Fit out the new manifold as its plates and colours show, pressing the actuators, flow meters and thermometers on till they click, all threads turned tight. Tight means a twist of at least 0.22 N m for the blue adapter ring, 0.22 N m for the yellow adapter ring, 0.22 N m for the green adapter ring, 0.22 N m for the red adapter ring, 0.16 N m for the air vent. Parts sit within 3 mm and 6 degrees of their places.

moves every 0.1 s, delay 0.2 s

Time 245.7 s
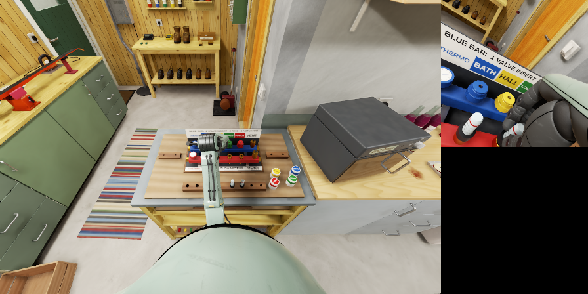C549 R493665391502600507534493594007t520543649i531568650m508570650r487550570e494657287 E507549

R500507500
R500509500499500500500
R500512500498500500500
R500516500
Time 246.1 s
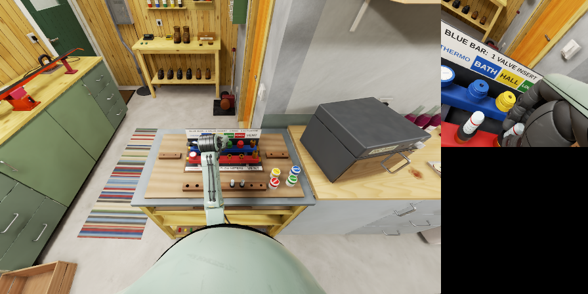C549 R493666392502600507534493594006t520544648i531568650m508570649r487551570e494658286 E507549

R500516500498500500500
R500516499t500505499
R500516500
R500516500
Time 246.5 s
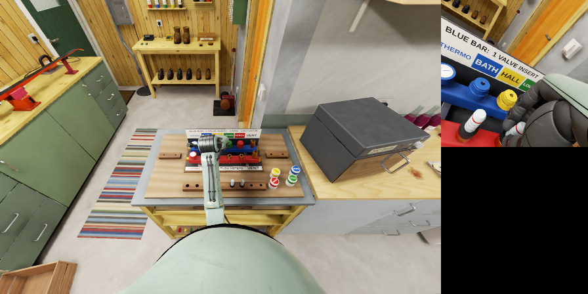C549 R493667393502600507534493594006t520544648i531567649m508570648r487551570e494658287 E507549

hold
hold
R500511500
R500506499498500500500
R501501500500500500500
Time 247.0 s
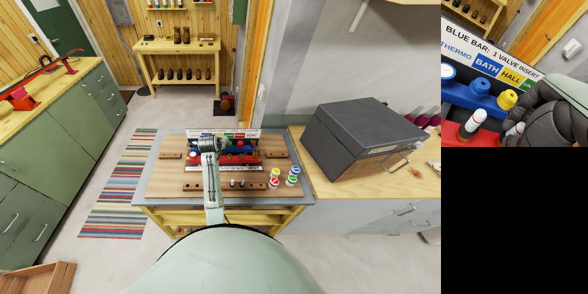C549 R493667392502600506534493594006t520543648i531567649m508569648r487551570e494658287 E507549

R501497500
R501496499
hold
R500498500
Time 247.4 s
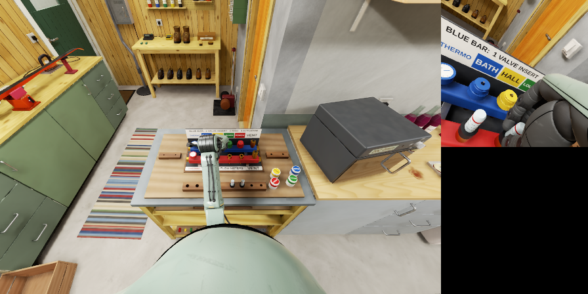C549 R493666391503600506534493594006t521543649i531567650m508570649r487551570e494658286 E507549

hold
Rt499504498
R500499500t500501500i500499500m500499500
R500500500t500499500i500501500m500501500
hold
Ri500502500m500502500
R500499500t500499500
R500497500t500497500i500503500m500503500
R500490500t500493500i500507500m500507500r500499503
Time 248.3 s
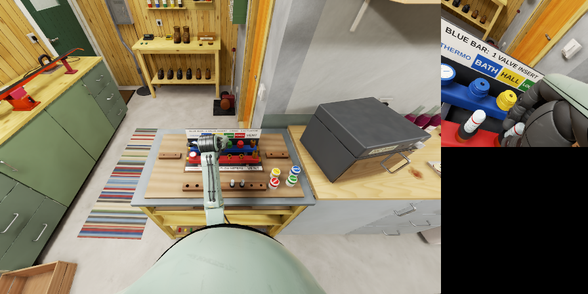C549 R493666391502600506534493594010t521541649i532569650m508572650r487551570e494658286 E507549

R500484500t499492500i500509500m500508500r500499506
R500481500i499507500r500499507
R501480498m500502500r500499506
R507483491
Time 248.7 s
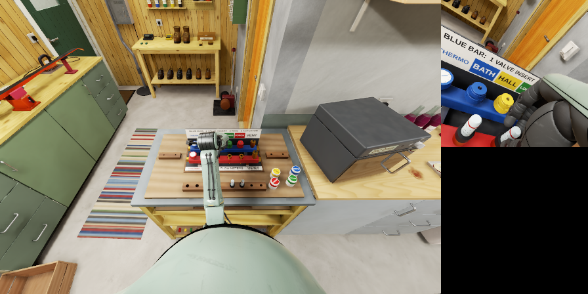C549 R493661391502600506534493594025t520534649i531577650m508579650r487549574e494656289 E507549

R515488483
R523498473500501500500r500500501
R528507467
R531514463500501500500
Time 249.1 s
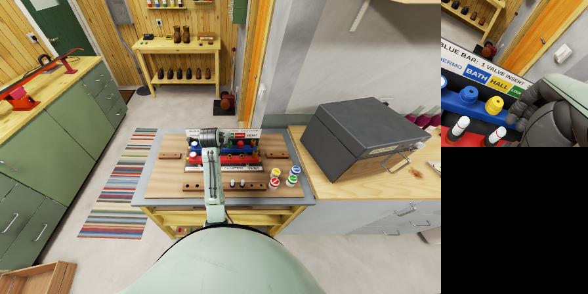C549 R498655386503600507534493594028t520533649i531579650m508580650r487549579e496657286 E507549

R532517463
R531518463499501500500
R530517463
R528515467500501499500
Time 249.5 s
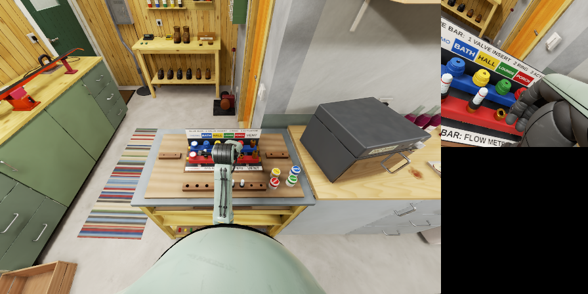C549 R511661370502600507535493593028t520532649i531579650m508580650r487549579e500663269 E507549

R524514472
R518510479499501500500
R512507486499501500500
R506504493
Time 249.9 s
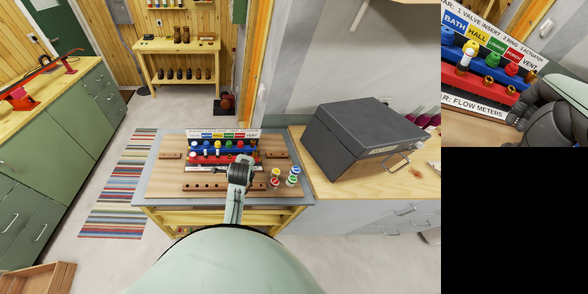C549 R523667356503600507536493593028t519532649i531579650m508580650r487549579e500665255 E507549

hold
hold
hold
R500508500t500504500i500497500m500497500
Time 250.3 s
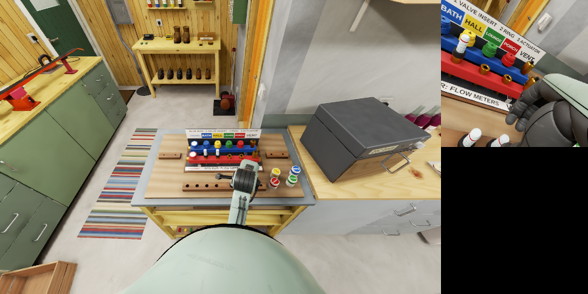C549 R525669353503600506537493593028t519532649i531579650m508580650r487549579e500665253 E507549

R500515500t500506500i500495500m500496500
R500518500t500506500m500496500
R499518500t500505500i500495500m500495500
R499515500t500505500i500495500m500496500
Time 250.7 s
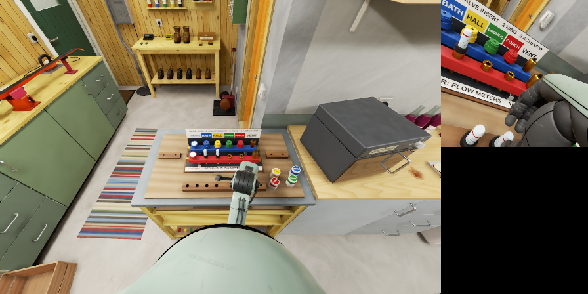C549 R525674353503600506537493593019t520538649i531575650m508576650r487549579e499665250 E507549

R500511500t500505500i500495500m500495500
Rt500505500i500495500m500495500
R500502500t500501500m500495500
Rt500504498i500499499m500500499
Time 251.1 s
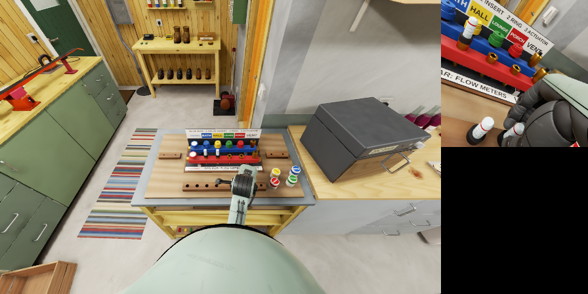C549 R525679353503600506537493593009t520542649i531569650m508571650r487549579e498665247 E507549

Rt500508497i500499499m500500499r500500497
Rr500500496
R500499500i499498499m500497499
R500495500r500500497
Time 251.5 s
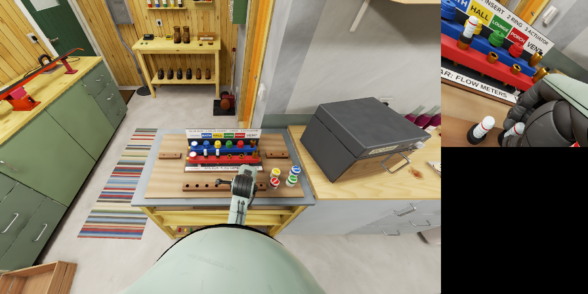C549 R525679353503600506537493593007t520544648i531569650m508571650r487549577e498665247 E507549

R500490501i499497499r500500497
R500486501r500500497
R500484502t501505499r500501497
R497481510
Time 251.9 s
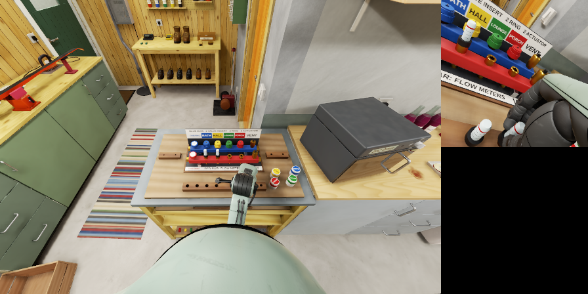C549 R525675353503600506537493593007t520544648i530569649m508571650r487549573e499665249 E507549

R492480520
R487482533500499500500r500501499
R484484543
R482484548500498500500
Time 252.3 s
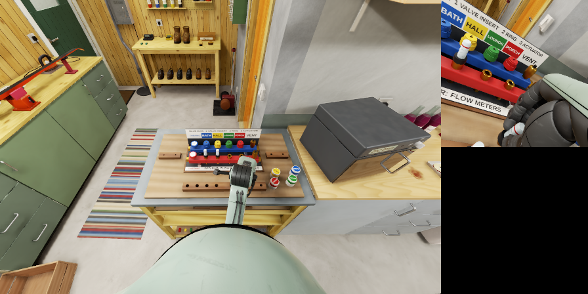C549 R522667362503600506537493593007t520543649i530569649m508571649r487550571e501664262 E507549

R481485548
R482488544
R485491538501499500500
R489495529
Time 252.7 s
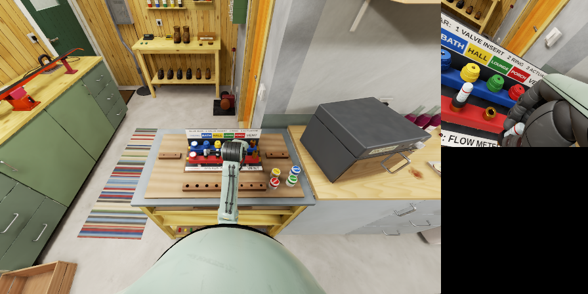C549 R514661382503600506535494593007t520543649i530569649m508571649r487550570e501659282 E507549

R493499520
R497501509
R499500502
hold
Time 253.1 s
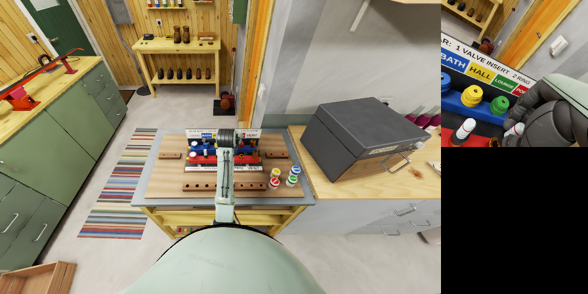C549 R510660392503600506534493594007t520543649i530569649m508571649r487550570e500656290 E507549

hold
R499503499500499499500
R498506498501500498500
R499508498
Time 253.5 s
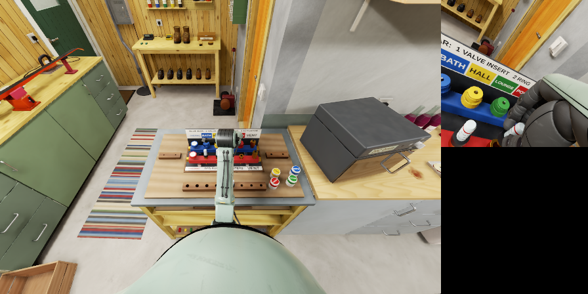C549 R510660392503600507533493594007t520543649i530569649m508571649r487550570e500656289 E507549

R500509498
R500508499
R500507500
R500504500
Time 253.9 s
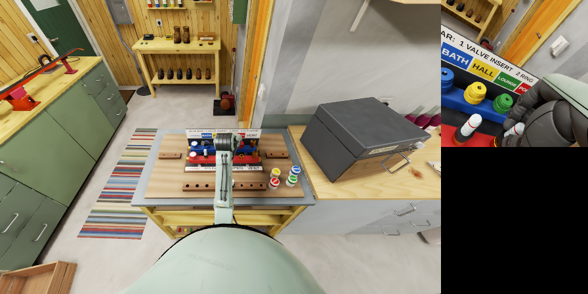C549 R510664391505600507534491594007t520543649i530569649m508571649r487550570e499658286 E507549

R500502500
R500500500
hold
R500500500
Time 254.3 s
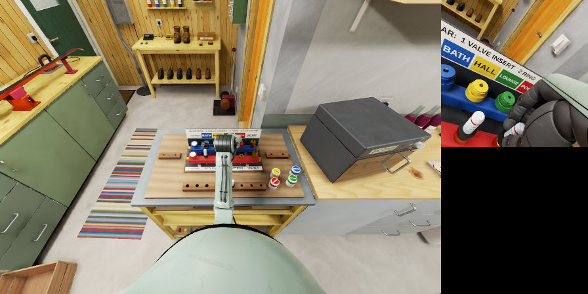C549 R510665391505600507534491594007t520543649i530569649m508571649r487550570e499658285 E507549

R500503500
R500507500499500500500
R500509500
R500513500498500500500
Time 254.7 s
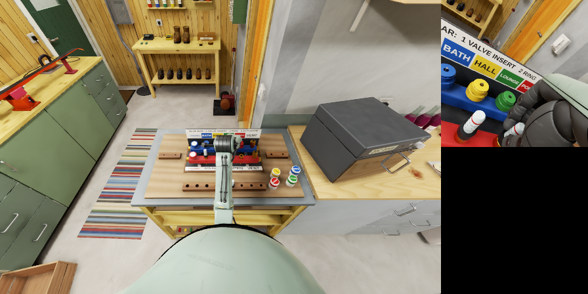C549 R510666392505600507534492594007t520543649i530568649m508570649r487550570e499658285 E507549

R500516500
R500518500
R500518500497500500500
hold
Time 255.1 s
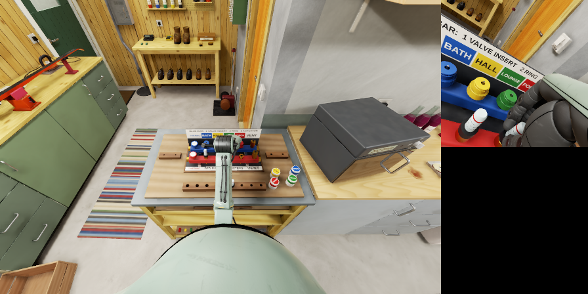C549 R510667393505600507534491594006t520543649i530568649m508570648r487550570e499658286 E507549

hold
hold
R501512499499500501500
R501507499
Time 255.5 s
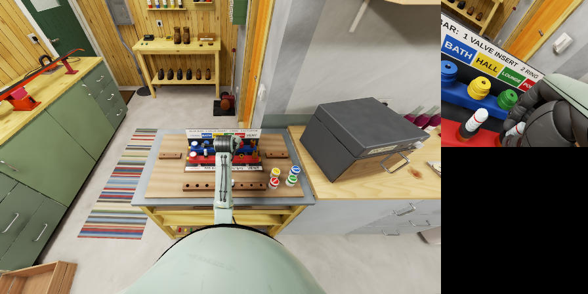C549 R510667393505600506534492594006t520543648i530568649m508570648r487550570e499658287 E507549

R501502500500500500500
R501497500
R500496500
hold
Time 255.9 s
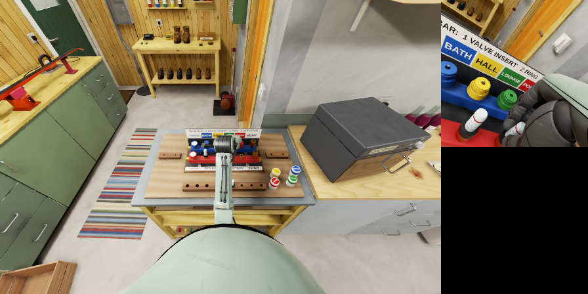C549 R510667391505600507534492594007t520543649i530568649m508570649r487550570e499658285 E507549

hold
R500499500t500504499i500499500m500499500
R500500500t500501500i500501500m500500499
Rt500499500m500501500
Ri500501500m500501500
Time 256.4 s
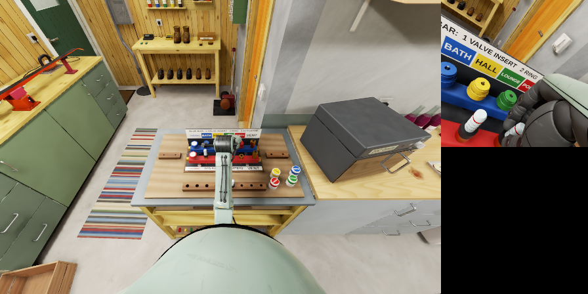C549 R510667391505600507534492594009t520542649i531569650m508571649r487550570e499658285 E507549

R500499500t500499500i500501500m500501500
R500497500t500499500i500502500m500502500
R500491500t500495500i500505500m500505500
R500484500t500492499i500509500m500508500r500499504
R500480500r500499506
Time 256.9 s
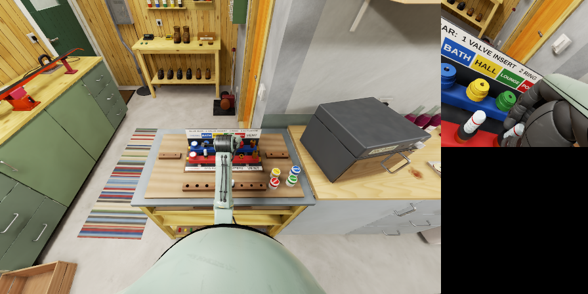C549 R510665391505600507534492594014t520540649i530572650m508573649r487550570e499658286 E507549

R500480498t499496500r500499506
R501483488r500499505
R502486476500500501500
R503498463500501501500
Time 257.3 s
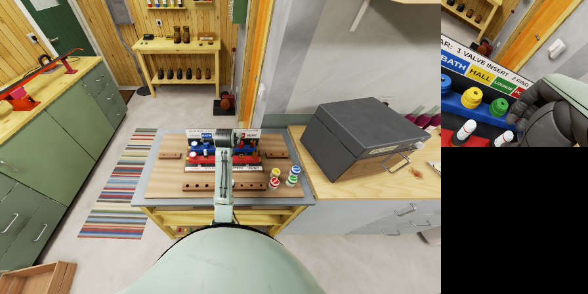C549 R510656389505600507534492594028t520533649i531579650m508580649r487549577e500656289 E507549

R504510455r500500501
R504519452499501501500
R503524454499501501500
R503524459499501501500
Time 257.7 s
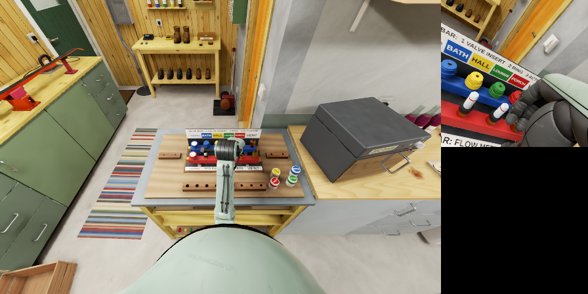C549 R511659371504600508535492593028t519533649i531579650m508580649r487549579e500662274 E507549

R503520465499501500500
R502514473499501500500
R501510482
R500505492
